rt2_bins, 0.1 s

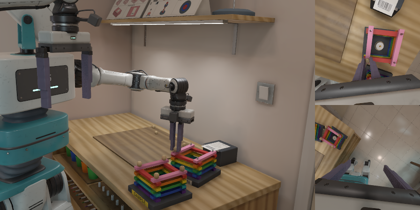R 356 -110 405, 0 0 -100, 0 -100 0, 128. L 424 409 119, -1 1 -100, 100 4 -1, 17. Base. Camera 925 -667 572, -47 85 -23, 87 49 3

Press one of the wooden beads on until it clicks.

0 128 128 128 128 128 128 0 128 128 128 128 128 128 202 128 128 128
